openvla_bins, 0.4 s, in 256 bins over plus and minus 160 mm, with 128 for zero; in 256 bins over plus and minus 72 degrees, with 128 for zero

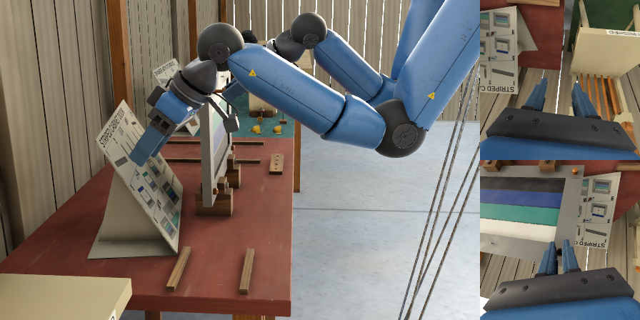R -22 -151 1235, -73 51 44, -9 58 -81, 15. L -161 -14 943, -59 73 35, -22 28 -94, 48. Base. Camera 555, -1 -95 -30

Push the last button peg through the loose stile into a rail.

125 129 129 128 128 129 0 128 128 128 128 128 128 131 128 128 128
